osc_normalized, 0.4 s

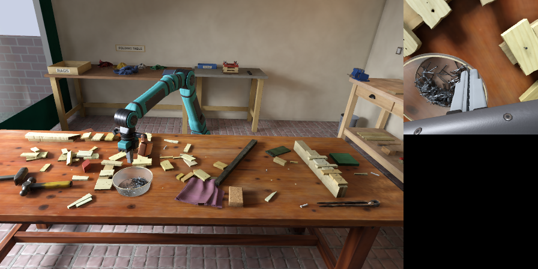R 810 -351 868, 0 0 -100, -96 29 0, 1. Base. Camera 1886 -17 1543, -90 1 -44, 0 100 4

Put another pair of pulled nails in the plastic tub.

[0.345, 0.038, -0.248, 0.002, 0.012, -0.048, 0.95, 0.000, 0.000, 0.000]
